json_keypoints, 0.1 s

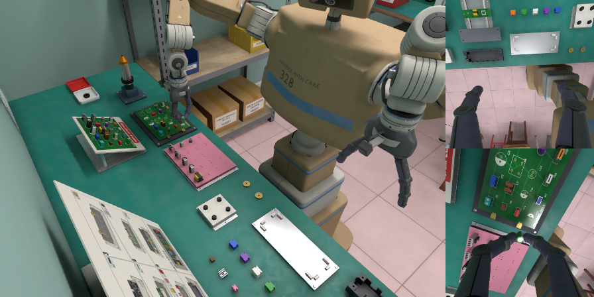R 356 -310 75, 0 0 -100, -94 -34 0, 8, tips 0 -12 146, 0 12 146. L 274 351 291, 0 0 -100, 0 -100 0, 126, tips 0 75 146, 0 -74 147. Base. Camera 785 528 787, -43 -59 -68, -81 59 0
{"right": {"points": [356.4, -310.3, 194.5, 368.9, -305.0, 74.5, 342.7, -314.5, 74.5], "thumb": [0.0, -12.2, 145.6], "index": [0.0, 12.3, 145.9]}, "left": {"points": [274.6, 350.9, 411.1, 274.3, 277.8, 291.2, 274.2, 423.9, 291.0], "thumb": [0.0, 74.6, 146.0], "index": [0.0, -74.1, 146.5]}, "base": [0.0, 0.0, 0.000]}

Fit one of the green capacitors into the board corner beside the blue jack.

{"right": {"points": [347.6, -328.6, 193.2, 354.6, -322.0, 73.2, 340.4, -336.1, 73.2], "thumb": [0.0, -4.2, 142.1], "index": [0.0, 0.4, 141.0]}, "left": {"points": [274.5, 350.7, 411.2, 274.3, 277.6, 291.2, 274.1, 423.7, 291.2]}, "base": [0.1, 0.2, 0.000]}
